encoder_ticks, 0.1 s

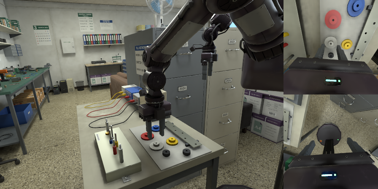R joints 158 20 -125 136 -39 40 -155, 301 -60 215, 0 0 -100, 0 -100 0, 110. L joints -26 115 6 120 -60 9 97, 372 384 61, 0 0 -100, -53 -85 0, 40. Torso joints 695. Base. Camera 95 846 372, 56 -78 -27, -82 -57 -5
3849,2275,631,3598,1602,2501,282,110,1755,3359,2112,3410,1366,2151,3155,40,695,0,0,2048

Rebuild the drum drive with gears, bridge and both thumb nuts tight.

3849,2275,632,3598,1602,2501,283,110,1738,3359,2116,3404,1377,2146,3152,40,695,0,0,2048
